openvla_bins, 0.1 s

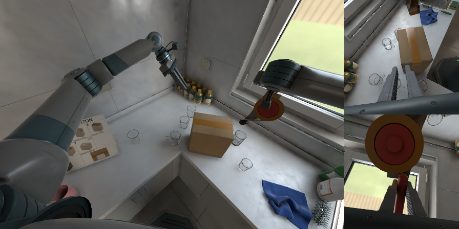R 455 -117 554, 60 -2 80, -71 -47 52, 22. L 65 -154 678, 58 66 49, -23 70 -68, 19. Base. Head 12 46. Camera 817, 0 -69 -72

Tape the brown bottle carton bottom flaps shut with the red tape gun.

141 141 133 128 132 156 0 128 128 128 128 128 128 38 128 128 128 128 128
